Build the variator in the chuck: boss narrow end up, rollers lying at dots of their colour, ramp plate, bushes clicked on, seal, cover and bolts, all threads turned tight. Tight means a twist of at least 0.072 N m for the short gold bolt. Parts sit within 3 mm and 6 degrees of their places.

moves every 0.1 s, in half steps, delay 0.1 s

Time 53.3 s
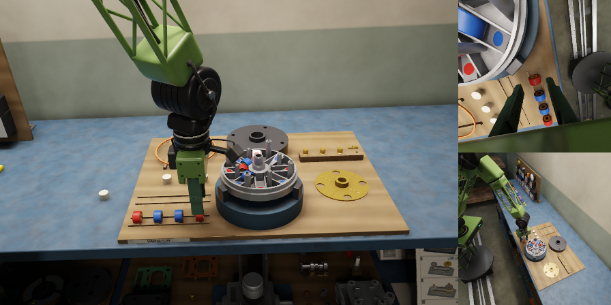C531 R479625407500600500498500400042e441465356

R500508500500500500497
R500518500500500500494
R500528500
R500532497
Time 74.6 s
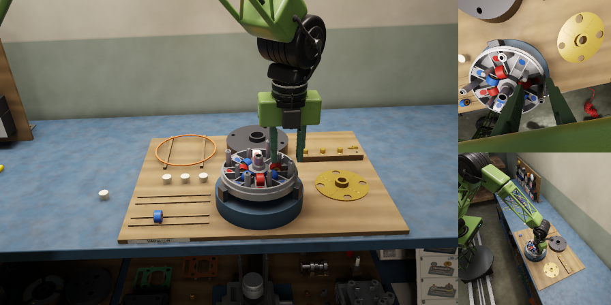C531 R523608421500600500600500502039e460474356

R441462487500466500500
R417480482500454500503
R405496481500444500500
R404510480500438500500
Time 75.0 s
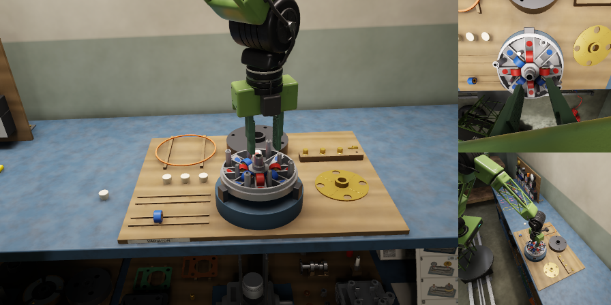C531 R509601418500600500596500529042e451466352

R406514480499436502500
R411520480499436502500
R412524481500438500500
R412528481500438500500
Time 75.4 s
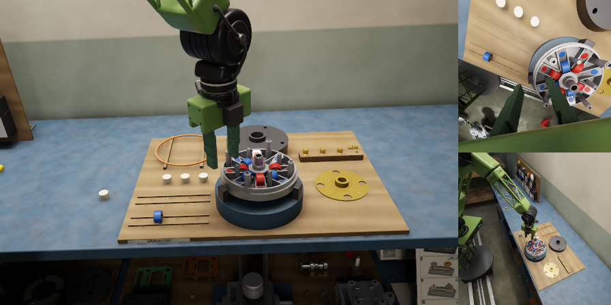C531 R490605414500600500572500570042e440461349

R414532483499436502500
R412538481499436502500
R411544480500440500500
R418548483500446500500
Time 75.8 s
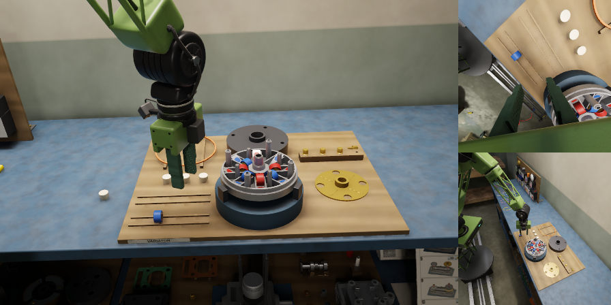C531 R471613410500600500532500595042e432458350

R435552488499456502500
R457548491499472502500
R479536495500486500500
R494520498
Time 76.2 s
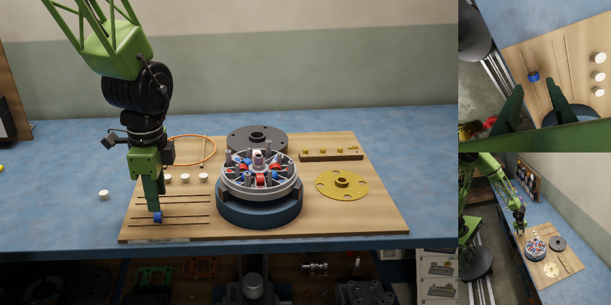C531 R458623408500600500504500600042e429460356

R500510500
hold
hold
hold
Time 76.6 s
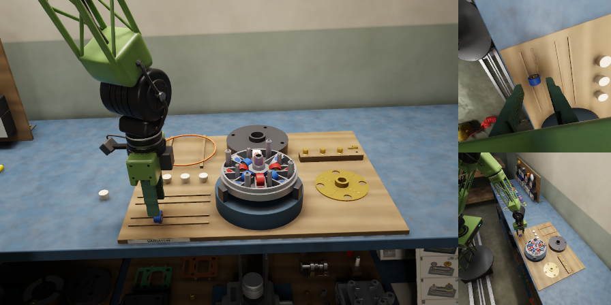C531 R458625407500600500503500600042e429461358

R500508500500498500497
R500516500500498500494
R500528500500498500500
R501532498500496500500
R501528498
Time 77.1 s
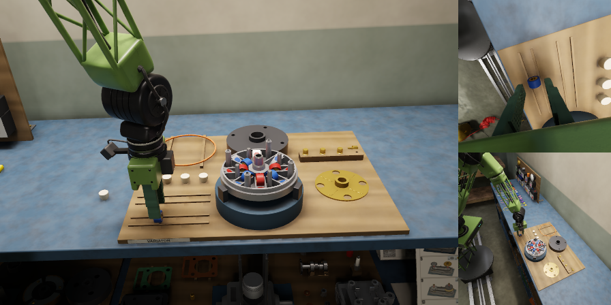C531 R458628407500600500502500600036e431463360

R500518500
R500508500
R500504500
hold
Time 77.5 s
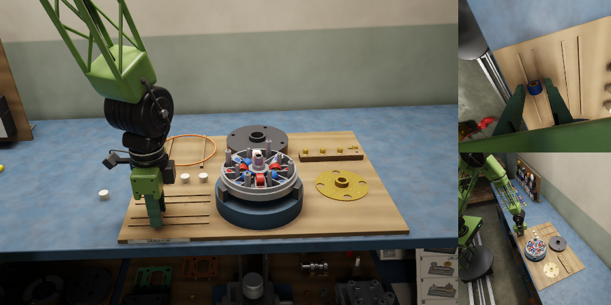C531 R458633407500600500501500600036e433465363

R500500500500500500463
hold
hold
hold
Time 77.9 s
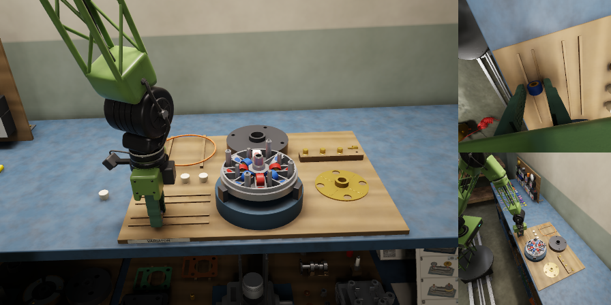C531 R458633407500600500501500600028e433465363

hold
hold
hold
hold
R502484501
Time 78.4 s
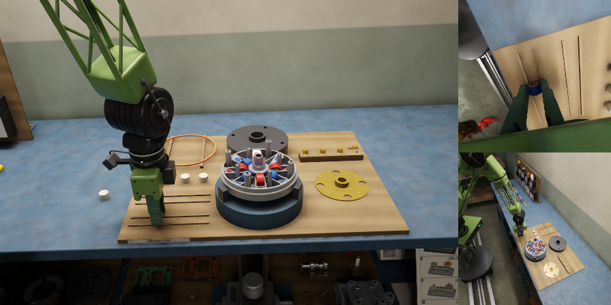C531 R458633407500600500501500600023e433465363

R505464503500502500500
R521440508500510500500
R544426517500520500500
R566422525500528500500
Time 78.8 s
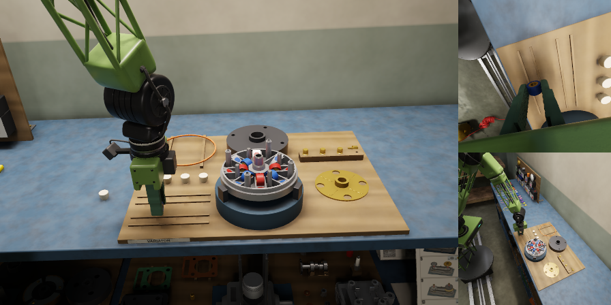C531 R460626408500600500504500600023e431462358

R579430530500532500500
R590442535500534500500
R594450538500536500500
R597458540500538500500
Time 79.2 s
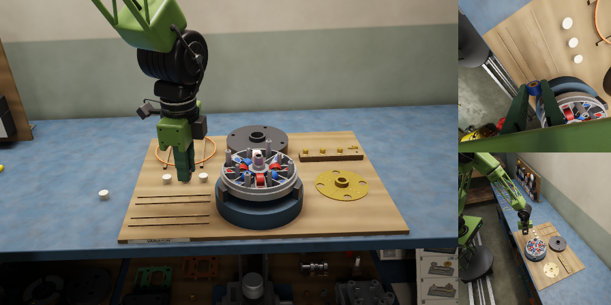C531 R476610414500600500526500596023e434460352

R598464538500538500500
R602470539501536498500
R604478540501534498500
R602492539501532498500
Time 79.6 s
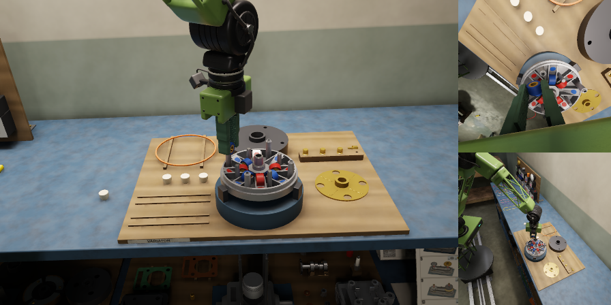C531 R498602423500600500552501585023e443464353

R595508536501528498500
R569530527500522500500
R542546518500514500500
R519546508
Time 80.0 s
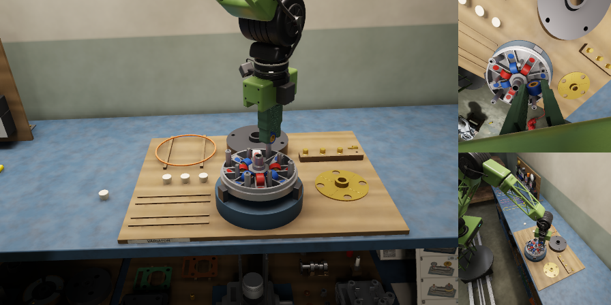C531 R517603430499600500569501573023e455473359

R503534502501502498500
R498518499
R500506500
hold
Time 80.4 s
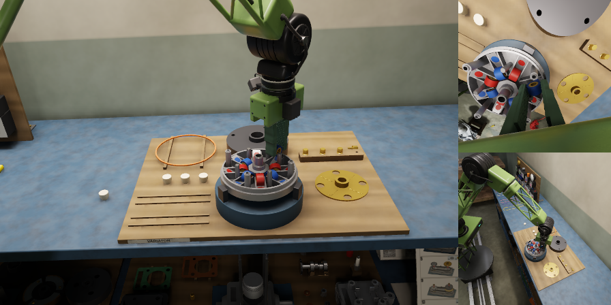C531 R519611431500600500571500571023e459477362

hold
hold
R500504500
R500508500
R500512500
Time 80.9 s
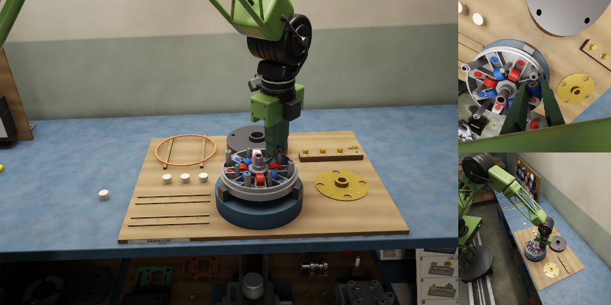C531 R519611431500600500571500571023e459477363

R498512499
R500508500
hold
hold
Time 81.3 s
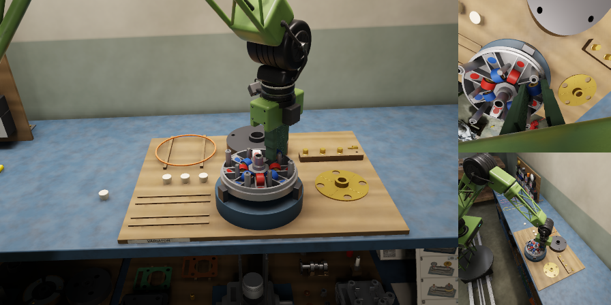C531 R519613431500600500571500571023e460478363

hold
R500500500500500500510
R500500500500500500506
hold
hold
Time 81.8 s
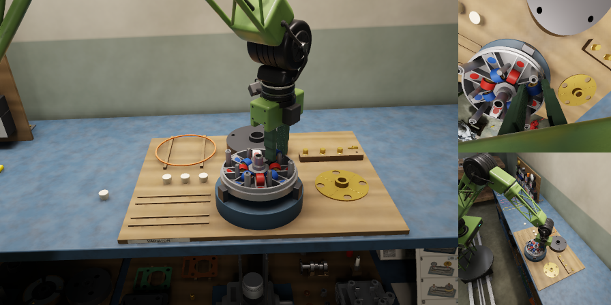C531 R519613431500600500571500571030e460478363

R500500500500500500510
R500496500
R500490500
R500482500
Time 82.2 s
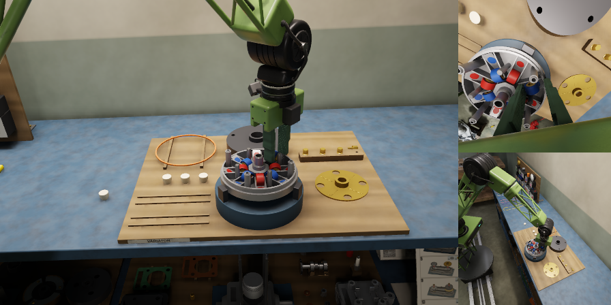C531 R519613431500600500571500571039e459477363

R503468500
R510452500
R533454502500500500507
R562472503
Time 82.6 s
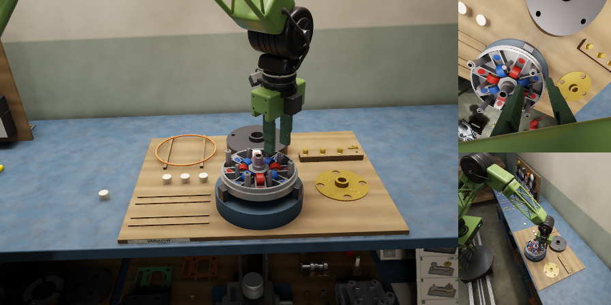C531 R520606431500600500571500571039e458475361

R585500505500500500508
R597522505
R597542505
R595556504
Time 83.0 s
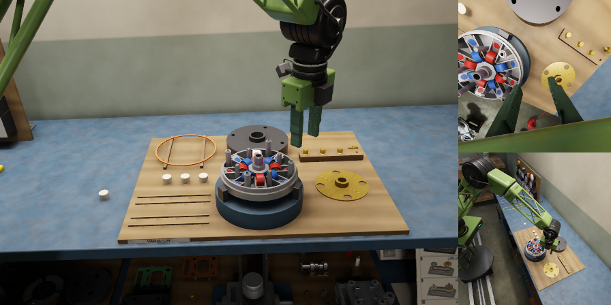C531 R537604432500600500571500571048e467481362

R581562504
R564566504
R539556504
R519540501
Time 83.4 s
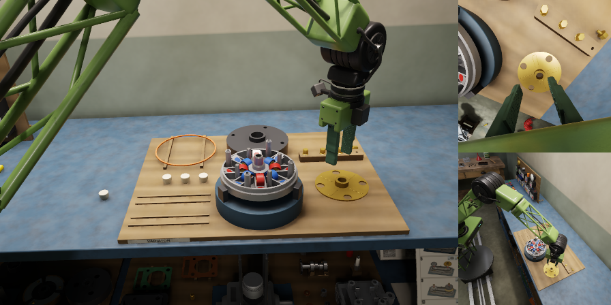C531 R554617433499600500571500571048e481494366

R506524499
R500510500
hold
hold
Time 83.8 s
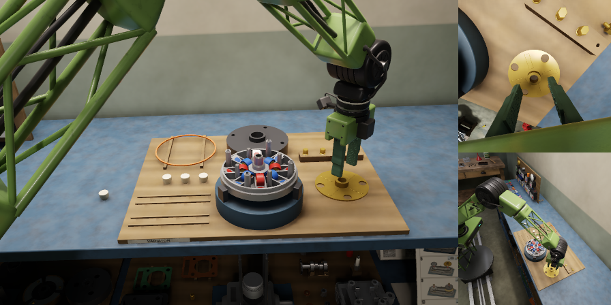C531 R557624433500600500571500571048e484498368

hold
hold
R500510500500500500497
R500522500500500500492
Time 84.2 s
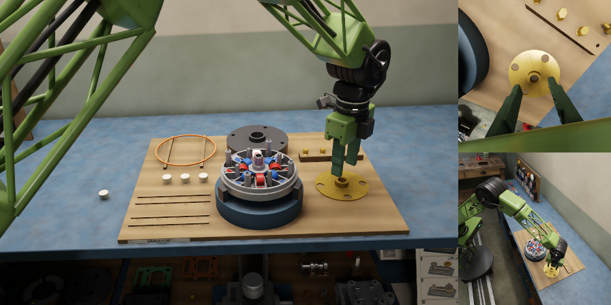C531 R556624433500600500571500571047e484498368

R500536500
R498540499
R498534499
R500522500
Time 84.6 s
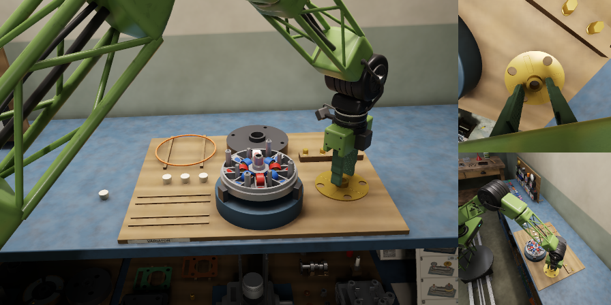C531 R556631433500600500571500571040e485501369

R500512500
hold
hold
R500500500500500500460
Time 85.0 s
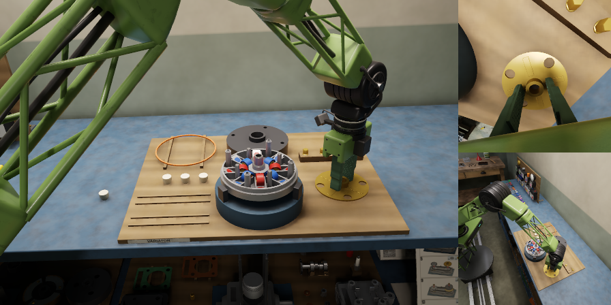C531 R556633433500600500571500571040e486502370

hold
hold
hold
hold
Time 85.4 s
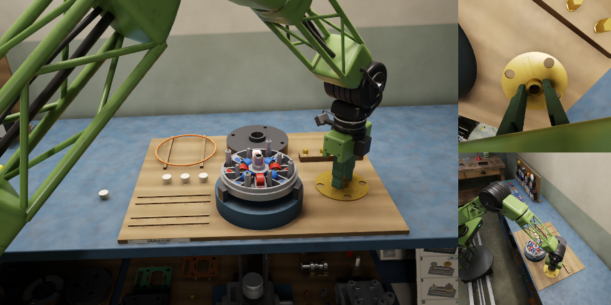C531 R556633433500600500571500571029e486503370

hold
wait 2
R500486500
R498468499
R494440498500496500500
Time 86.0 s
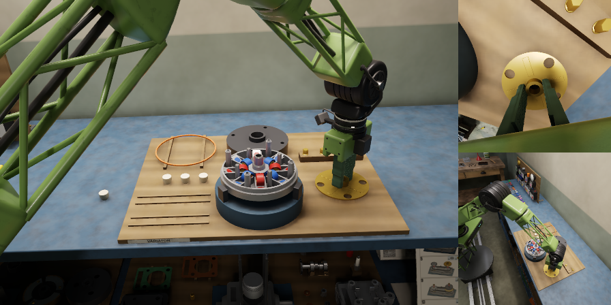C531 R556632433500600500571500571029e486502370

R485420497500492500500
R470410493500488500500
R454410489500486500500
R439420486500484500500
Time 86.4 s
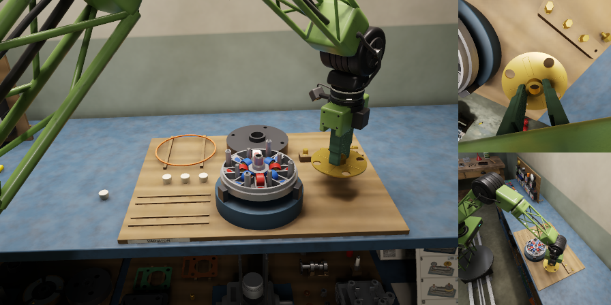C531 R552615432500600500566500575029e480493366

R428430483500482500500
R421438480499482502500
R415446478499482502500
R410458478500482500500
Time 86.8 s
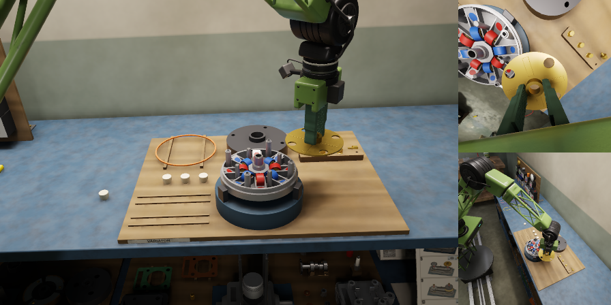C531 R536601428500600500555500583029e467479359

R408468478500482500500
R410482478499484502500
R416498479499486502500
R439520486499490502500
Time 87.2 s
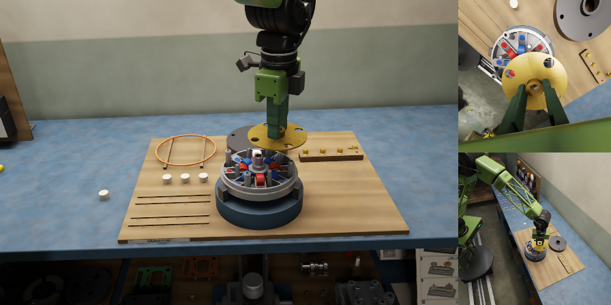C531 R514596422500600500543500590029e451466352

R465536490500494500500
R485538497
R496526499
R500514500
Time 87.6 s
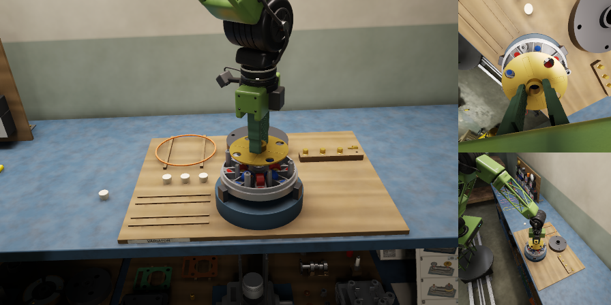C531 R509602421500600500541500591029e450466353

hold
hold
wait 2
R500500500
R500506500
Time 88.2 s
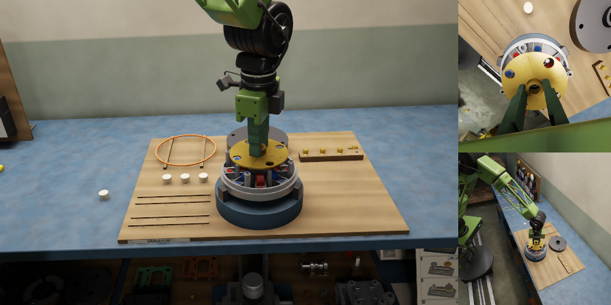C531 R510604421500600500541500591029e450467354

R500510500
R500510500
R500508500
R500508500
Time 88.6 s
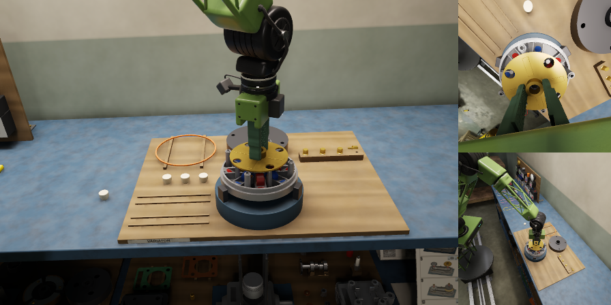C531 R510606421500600500541500591029e451468355

R500510500499500502500
R500510500
R500510500
R500508500
